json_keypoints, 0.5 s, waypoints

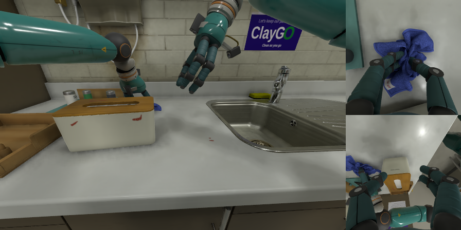R 496 -76 1026, -9 49 -87, -100 -5 7, 70, tips 0 -44 146, 12 43 147, -12 43 147. L 693 63 899, 46 -13 -88, -26 -97 1, 8, tips 0 17 146, 12 -6 148, -12 -11 148. Base. Head -7 24. Camera 200 -11 1072, 91 -11 -41, -12 -99 0
{"right": {"points": [506.4, -134.7, 1130.0, 540.8, -74.3, 1022.4, 451.3, -78.3, 1029.0], "thumb": [0.0, -44.3, 146.0], "index": [11.5, 42.7, 146.8], "middle": [-11.5, 42.7, 146.8]}, "left": {"points": [638.3, 77.9, 1004.8, 689.9, 49.3, 899.4, 697.0, 76.1, 899.2], "thumb": [0.0, 16.5, 146.3], "index": [11.5, -6.0, 147.6], "middle": [-11.5, -10.6, 147.6]}, "base": [0.0, 0.0, 0.000], "head": [-0.121, 0.419]}

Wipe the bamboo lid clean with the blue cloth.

{"right": {"points": [506.4, -134.8, 1130.1, 541.0, -74.3, 1022.5, 451.2, -78.3, 1029.1], "thumb": [0.0, -44.1, 146.0], "index": [11.5, 43.1, 146.8], "middle": [-11.5, 43.1, 146.8]}, "left": {"points": [638.2, 78.2, 1070.2, 690.8, 53.3, 964.8, 695.9, 72.6, 964.7], "thumb": [0.0, -20.5, 123.3], "index": [11.5, 22.0, 130.6], "middle": [-11.5, 19.3, 130.5]}}
